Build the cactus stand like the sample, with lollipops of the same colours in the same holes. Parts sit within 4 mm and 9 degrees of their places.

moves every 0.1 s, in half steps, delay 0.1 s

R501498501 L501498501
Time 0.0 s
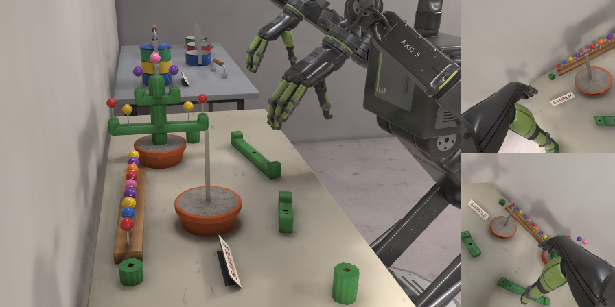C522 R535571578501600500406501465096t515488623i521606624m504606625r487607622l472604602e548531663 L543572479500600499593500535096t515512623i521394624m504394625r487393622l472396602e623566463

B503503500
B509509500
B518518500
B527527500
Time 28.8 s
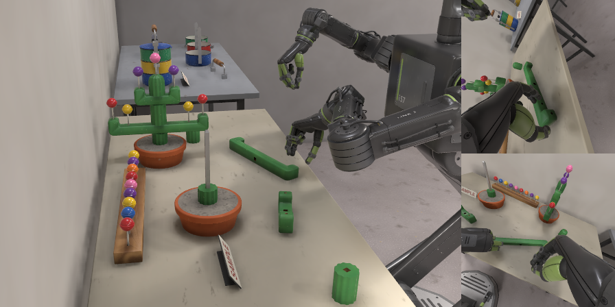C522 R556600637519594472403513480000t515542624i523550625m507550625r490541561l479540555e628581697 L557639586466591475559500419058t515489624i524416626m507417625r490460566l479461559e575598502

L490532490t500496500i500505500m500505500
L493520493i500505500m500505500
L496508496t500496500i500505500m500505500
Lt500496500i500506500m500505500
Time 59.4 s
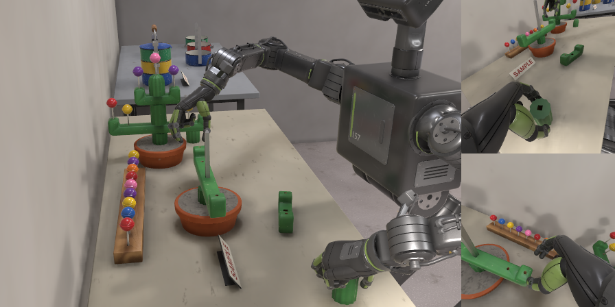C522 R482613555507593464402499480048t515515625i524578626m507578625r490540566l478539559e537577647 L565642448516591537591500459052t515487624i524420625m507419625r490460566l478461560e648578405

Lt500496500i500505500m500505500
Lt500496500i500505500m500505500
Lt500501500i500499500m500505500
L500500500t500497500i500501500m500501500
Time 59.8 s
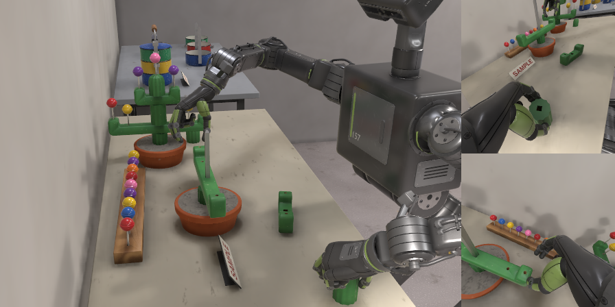C522 R482613555507593464402499480048t515515625i524578626m507578625r490540566l478539559e537577647 L565643448516592537591500459043t515484624i524426625m507426626r490460566l478461560e648578405

Lt501491499i500503500m500503499r500500498l501499498
Lt501484498i499507499m500505498r500500497
Ll501500497
Lt501484497i499509498m499508498r500500497l501500497
L500494500t500488498i500507499m499507499r500500497
L501484501t500489498i500506499m500506499l501500498
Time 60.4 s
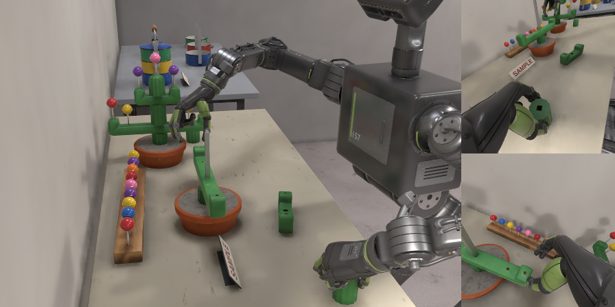C522 R482613555507593464402499480048t515515625i524578626m507578625r490540566l478539559e537577647 L565643448516592537591500459040t515482624i524426625m506426625r490460562l479461556e648578405

L492470509t500491499m500505499r500500497l500500498
L473454521499502499500i499505499m500504499l500500498
L455440534499504499500t501492499r500499497l500500498
L444432543500506500500t501492499i499504500l500499498
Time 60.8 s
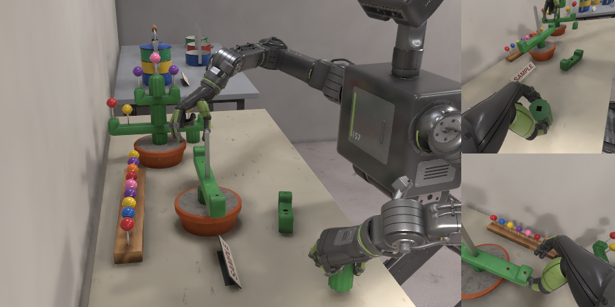C522 R482613555507593464402499480048t515515625i524578626m507578625r490540566l478539559e537577647 L561636451517592536591500458041t514483624i524427625m506426626r490460559l479461554e647580405

L440430547500508500500e409576484
L438430549500508500500t501493499m500503499r500498499e388564491
L437432550500508500500l500499500e378548498
L435434551500510500500r500499500e369532508
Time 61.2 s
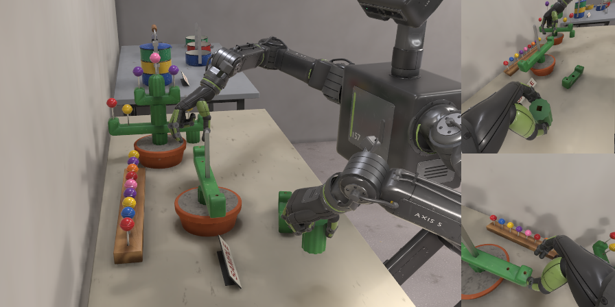C522 R482613555507593464402499480048t515515625i524578626m507578625r490540566l478539559e537576647 L550622460519592535589500454041t515483624i524426626m506426626r490459558l479460552e628595401

L434434553500512500500
L434436553501512501500
L435440554500512500500
L435440554500512500500
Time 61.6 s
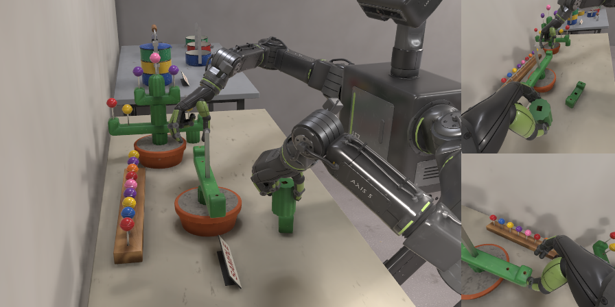C522 R482614555507593464402499480048t515515625i524578626m507578625r490540566l478539559e537576647 L535608471522591534584500446041t515483624i524426626m506426625r490458558l478459552e600600405

L433442554501514501500
L431444556501514501500
L433446557499512501500
L431448558499512501500
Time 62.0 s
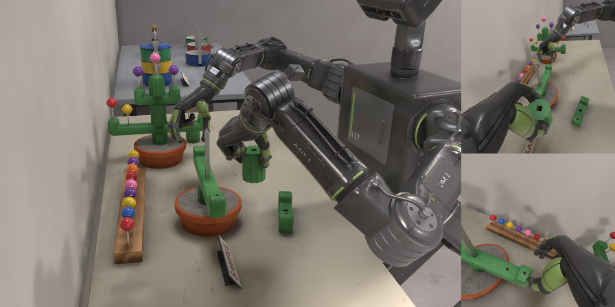C522 R481614555507593464402499480048t515515625i524578626m507578625r490540566l478539559e537576647 L517595485526591531578499437041t515483624i524426626m506426625r490458558l478459552e576594415

L430450557501512501500
L430454557501512501500
L428458559501512501500
L425460559501510501500
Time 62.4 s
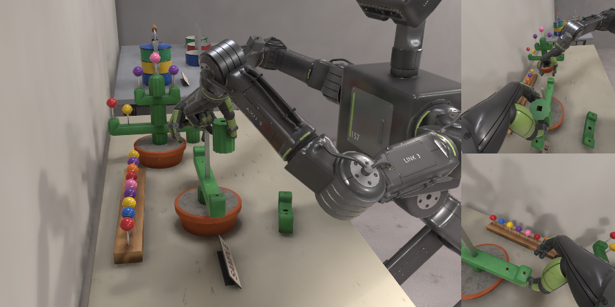C522 R481614555507593464402499480048t515515625i524578626m507578625r490540566l478539559e537577647 L501585498529591529571499430041t515483624i524426626m506426625r490458558l478459552e558584432

L433466554500506503500
L444476546499504501500
L465486527
L486492509
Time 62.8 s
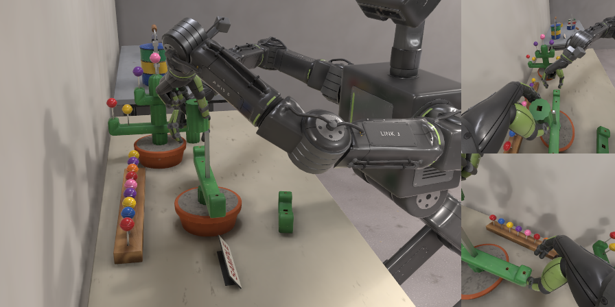C522 R481614555507593464402499480048t515515625i524578626m507578625r490540566l478539559e537576647 L488579508531591527568499426041t515483624i524426626m506426625r490458558l478459552e548573451

Lt500493499r500500501l501500501
hold
hold
L503498500
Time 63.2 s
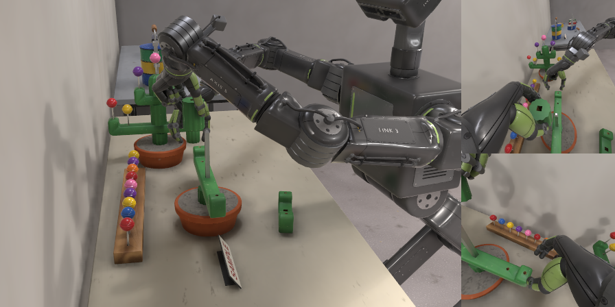C522 R482614555507593464402499480048t515515625i524578626m507578625r490540566l478539559e537576647 L486578509530591527568499426041t514483624i524427626m506426625r490458559l479459553e547571454

hold
hold
hold
L504496496
hold
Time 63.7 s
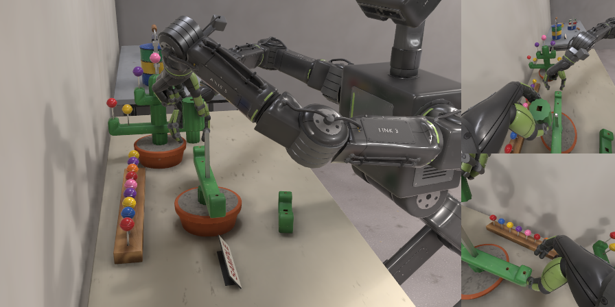C522 R482614555507593464402499480048t515515625i524578626m507578625r490540566l478539559e537576647 L486578510530591527568499427041t514483624i524427626m506426625r490458559l479459553e547572454

hold
hold
L528502520501496501500e505512477
L548508539501494501500
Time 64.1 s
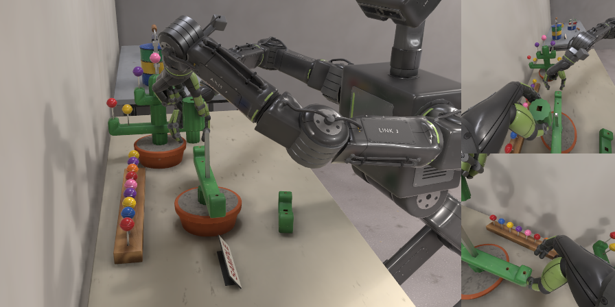C522 R481614555507593464402499480048t515515625i524578626m507578625r490540566l478539559e537576647 L487578510530591527568500427041t514483624i524427626m506426625r490458559l479459553e547572454

L541512529501496501500
L520510514
L506510506
L501508501
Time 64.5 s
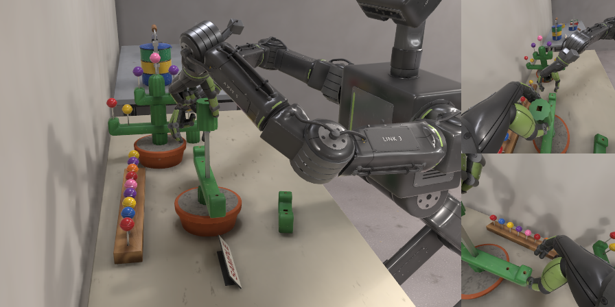C522 R482614555507593464402499480048t515515625i524578626m507578625r490540566l478539559e537576647 L493581516528592529570501429041t514483624i524427626m506426625r490458559l479459553e548576448

L500508500
L503508500
L503510500
L501510499
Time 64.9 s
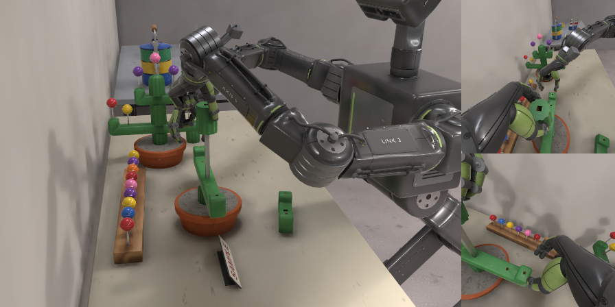C522 R482614555507593464402499480048t515515625i524578626m507578625r490540566l478539559e537576647 L493583516528591529570501429041t514483624i524427626m506426625r490458559l479459553e548578448

L503510497
L504508499
L504506499
hold
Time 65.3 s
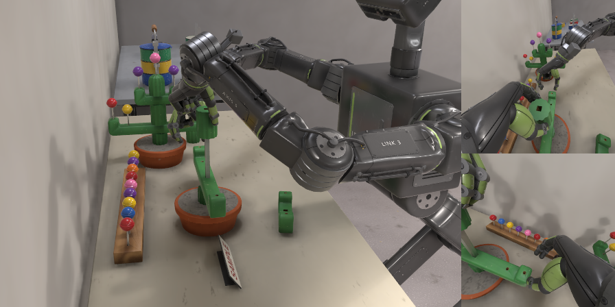C522 R481614555507593464402499480048t515515625i524578626m507578625r490540566l478539559e537576647 L493585516528591529570501428041t514483624i524427626m506426625r490458559l479459553e548580448

hold
hold
L501512499
L501532499t502493500i499504499
L501554499
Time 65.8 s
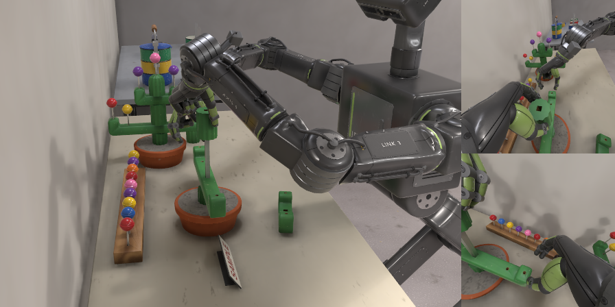C522 R482614555507593464402499480048t515515625i524578626m507578625r490540566l478539559e537576647 L493587516528591529570501428041t514483624i524427626m506426625r490458559l479459553e549581447

L501572499
L503580500
L504576499e511542486
L501558499
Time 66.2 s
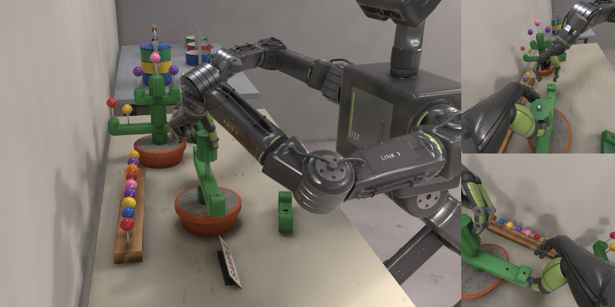C522 R481614555507593464402499480048t515515625i524578626m507578625r490540566l478539559e537576647 L493602516529591528570500428042t516483625i523426626m506426625r490458559l479459553e550591445

L501536499
L501518499t499493499
L503506500
hold
